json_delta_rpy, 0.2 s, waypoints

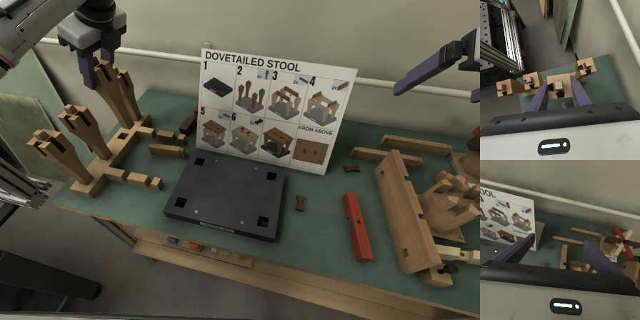R 513 -361 312, 57 -7 -82, -13 -99 0, 128. L 632 372 254, 17 47 -86, 95 -33 1, 48. Base. Head 2 52. Camera 145 2 554, 62 2 -79, 3 -100 0

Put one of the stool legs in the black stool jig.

{"right": {"position": {"x": 0.0, "y": 0.3, "z": 0.2}}, "left": {"position": {"x": -16.1, "y": -61.0, "z": 5.0}, "rotation": {"roll": 0.0, "pitch": 0.0, "yaw": -11.5}, "grip": 0.30}}
